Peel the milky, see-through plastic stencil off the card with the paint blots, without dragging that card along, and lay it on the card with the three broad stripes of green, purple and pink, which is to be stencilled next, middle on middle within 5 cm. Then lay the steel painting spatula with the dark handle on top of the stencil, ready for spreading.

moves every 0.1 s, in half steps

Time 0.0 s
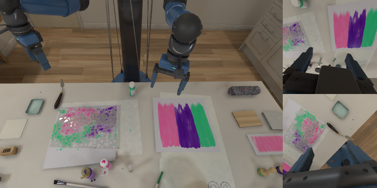C555 R394607362501599487422509562094e423573439 L523608333491599487596505472094e534566419

hold
R504498496500506498500 L498498500498504500500
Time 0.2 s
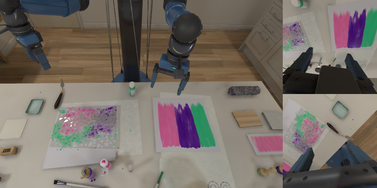C555 R394607361501599487423509563094e423573439 L523608333491599486596505471094e534566419

R510494488500516494500 L496496498496508500497
R515490478498530490500 L492494498494514500500
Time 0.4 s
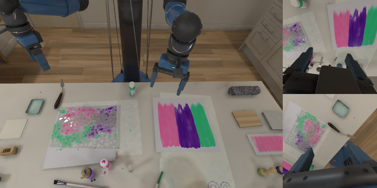C555 R395606360503599487426511566094e423573438 L523607333491598485595505469094e534566420

R523486467496542486500 L488492496492520500493
R529484463498550482500 L484490494490526502500
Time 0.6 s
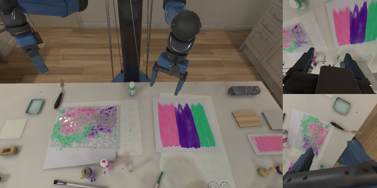C555 R398604356506599484442517580094e422573436 L521606333489598483591503459087e534566420

R527482463499556480500 L480488493488530502497
R527484465499558478500 L478486493486534500500
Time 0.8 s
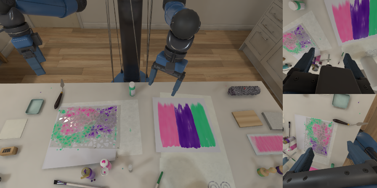C555 R400603353509598483457519588094e421572433 L519605332486597480587502451084e534566421

R529484467501558476500 L478484493484536500496
R529484469503558476500 L478484495484536502500
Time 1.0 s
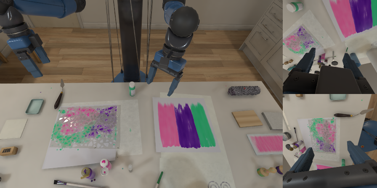C555 R404601348515597480486522597094e421571431 L516603331482595476577498437080e533567422

R529482469505558476500 L478486495484536500497
R531480467507556474500 L478486493482536498500
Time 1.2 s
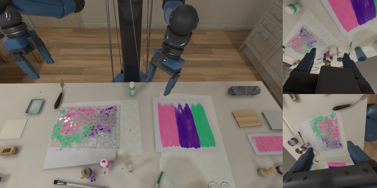C555 R408599344520596479509520598094e420571428 L514602330479594472568494427077e533567423

R533482467509556474500 L476484493480536499496
R535484469511554474500 L476484493480534499500
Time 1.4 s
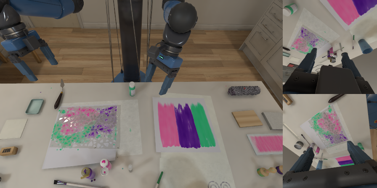C555 R411597341525594478532514594094e420570426 L511600329475592468557487419073e533568424

R535484473515554474500 L478484493482534498497
R533482473517554474500 L476484493482534498500
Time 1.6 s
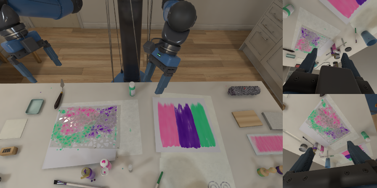C555 R415595338530593478551504586094e420569423 L508598328472589465545481413070e533568425

R533484475517554474500 L476484493480534497496
R535484477519552473500 L478484493478532495500
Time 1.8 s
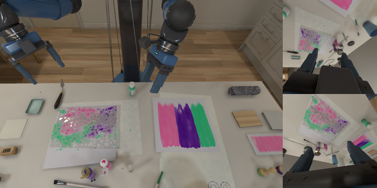C555 R419593335534591478568492573094e420568420 L505597327468587462533473410066e533568425

R535484477523552473500 L478484493478532495496
R535486479525550475500 L476484493478532497500
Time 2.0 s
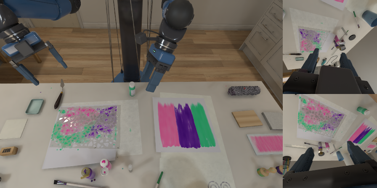C555 R423592332539590479579479557094e419567418 L503595327465584459521464409062e533569426

R536488481527550475500 L476482493478532497496
R536488481527550475500 L476482495476532495500
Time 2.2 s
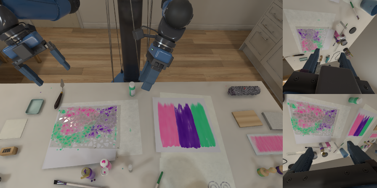C555 R427590330544588481586466538094e420566415 L500593326461581456509456411058e533569427

R536488481529548475500 L476484493474530493497
R536486483533546475500 L476484493474530493500
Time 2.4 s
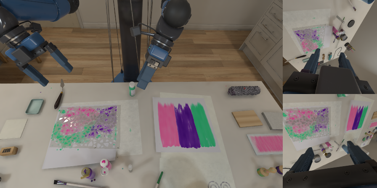C555 R430589328547586482587457523094e420565413 L498592325459579454501449414055e533569428

R534488485535546477500 L476482495474530493496
R534490487535546479500 L478482495474528493500
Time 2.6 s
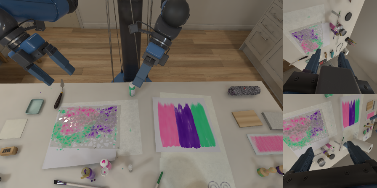C555 R435588326553584485584446495094e420563410 L495589324455574450486439422051e532569429

R536490489537546479500 L476482493474528493496
R536488489539544479500 L476482493474528491500
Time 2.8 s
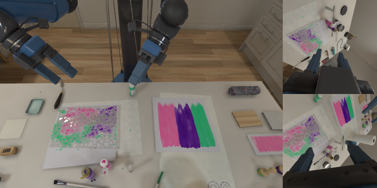C555 R439587325557581488577442473094e420562408 L492587323452570448476432430047e532570429

R534490489540542481500 L476482493472526491496
R534490491542542483500 L476482493472526491500
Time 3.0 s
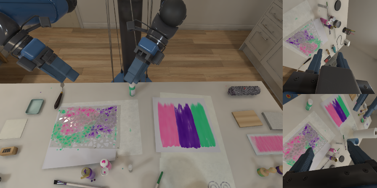C555 R443586324561579491567443452094e420561406 L489585322449566445467426441043e532570430

R534490493544542483500 L476482495472526491496
R532490493546540485500 L476482495470524491500
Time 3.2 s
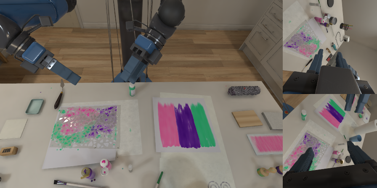C555 R446585323565576494554449433094e421559404 L487583322446562443459422453039e532570430

R530490493546538485500 L476482493470524489497
R530490495546538485500 L476482493470522489500
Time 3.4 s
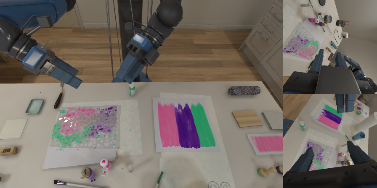C555 R450584322569573498540460418094e421558401 L484581321443558441452419467036e532570431

R530490495548538487500 L476482495470520491497
R530488495548534489500 L480484497474518491500
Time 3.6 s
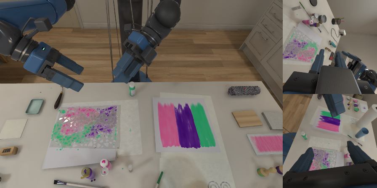C555 R452583322571570500530470409094e422556399 L482580320442554440448418477033e531570431

R532488497546530491500 L482486496478516491500
R528490497538526493500 L486488496482512494500
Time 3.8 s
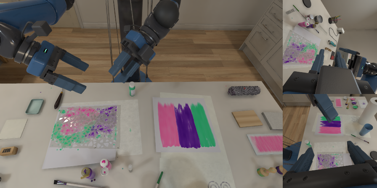C555 R457581321575567505515490402094e422555397 L479578320439550439443419490033e531570431

R520494497528520495500 L490492496486508496500
R512494498516512496500 L494494498492504496500
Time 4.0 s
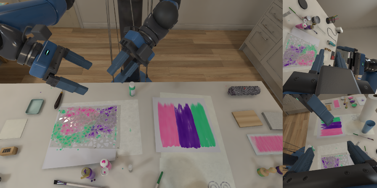C555 R459581321576565506509499400094e423554396 L479578319438548438442419495033e531570431

hold
hold
